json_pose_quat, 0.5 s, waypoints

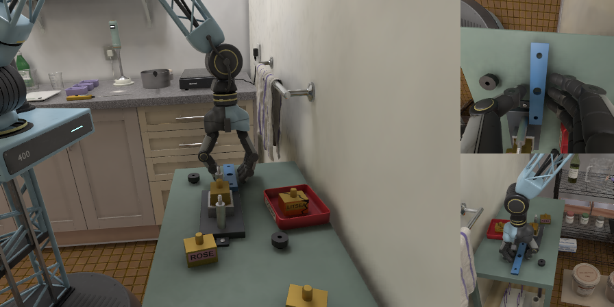R 642 93 31, 2 -8 -100, 97 25 0, 42, tips 0 -33 176, 30 31 178, 0 32 178, -30 32 178. Camera 819 -663 403, -21 90 -38, 98 20 -5
{"arm": {"position": [0.642, 0.093, 0.031], "rotation": [0.033, 0.610, 0.791, -0.027], "gripper": 0.042, "thumb": [0.000, -0.033, 0.176], "index": [0.030, 0.031, 0.178], "middle": [0.000, 0.032, 0.178], "ring": [-0.030, 0.032, 0.178]}}

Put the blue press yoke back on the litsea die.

{"arm": {"rotation": [0.033, 0.613, 0.789, -0.026], "gripper": 0.011, "thumb": [0.000, -0.014, 0.172], "index": [0.030, 0.017, 0.176], "middle": [0.000, 0.018, 0.176], "ring": [-0.030, 0.017, 0.177]}}
